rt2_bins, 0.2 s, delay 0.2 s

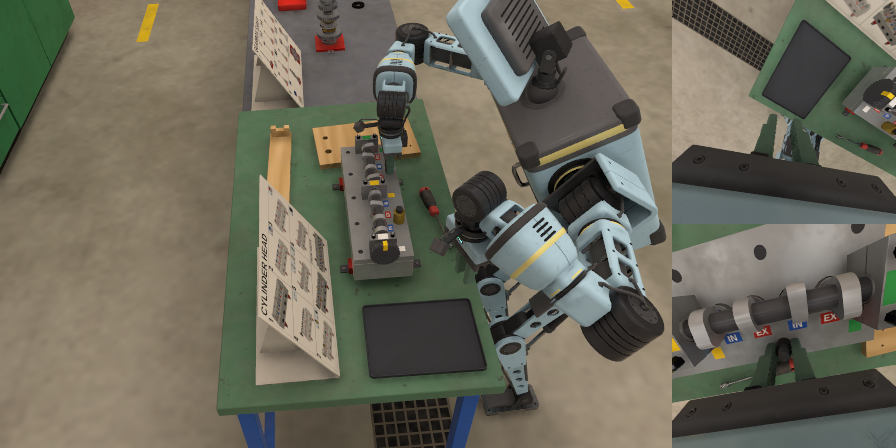R 424 -165 124, 0 0 -100, 1 -100 0, 21. L 347 366 297, 0 0 -100, 31 -95 0, 21. Base. Camera 618 1098 1229, -2 -69 -72, -100 7 -4

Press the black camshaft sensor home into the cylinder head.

0 128 128 125 128 128 128 255 128 128 128 128 128 128 207 128 128 128
